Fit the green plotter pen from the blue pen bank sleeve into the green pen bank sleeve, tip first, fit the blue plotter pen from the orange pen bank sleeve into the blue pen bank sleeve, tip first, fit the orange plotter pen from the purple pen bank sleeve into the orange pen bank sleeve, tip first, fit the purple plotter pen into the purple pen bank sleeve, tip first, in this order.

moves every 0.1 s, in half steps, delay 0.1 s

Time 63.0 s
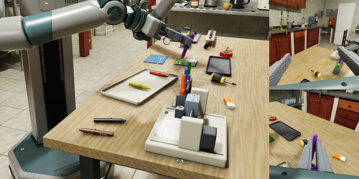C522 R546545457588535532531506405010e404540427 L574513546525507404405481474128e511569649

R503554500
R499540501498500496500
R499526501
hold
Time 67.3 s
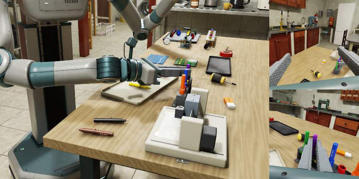C522 R547569457594510534534500406010e400567446 L574513546525507404405481474128e511569649

R497500500499500501516
R497498500
hold
hold
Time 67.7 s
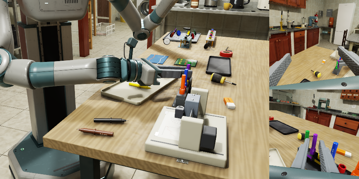C522 R547569457594511533534500406026e400567446 L574513546525507404405480474128e511569649

hold
hold
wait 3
R497484500
R497468500
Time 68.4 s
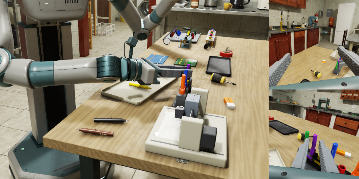C522 R547569457594511533534499406026e400566445 L574513546525507404405481474128e511569649

R497438500
R496414502
R493402499499500504500
R486408498495500512500
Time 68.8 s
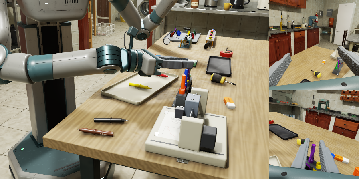C522 R547560457594511533534499406026e400562441 L574513546525507404405481474128e511569649

R476432494491500524500
R466460490485498538518
R454482485481500550500
R444494481477500561533
